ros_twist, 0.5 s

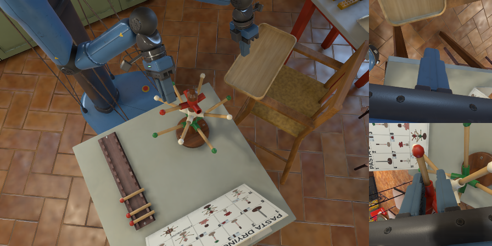R 442 -263 1105, 43 -54 -72, -67 34 -66, 20. L 626 57 977, 25 -16 -95, 77 -56 30, 0. Base. Camera 621 -616 1859, -13 35 -93, 96 29 -3

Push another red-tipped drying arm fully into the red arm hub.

right_twist: {linear: {x: -0.109, y: -0.074, z: -0.075}, angular: {x: 0.25, y: 0.15, z: -0.11}}
right_gripper: {position: 0.020}
left_twist: {linear: {x: 0.000, y: 0.000, z: 0.000}, angular: {x: 0.00, y: 0.00, z: 0.00}}
left_gripper: {position: 0.000}
cmd_vel: {linear: {x: 0.000, y: 0.000}, angular: {z: 0.000}}
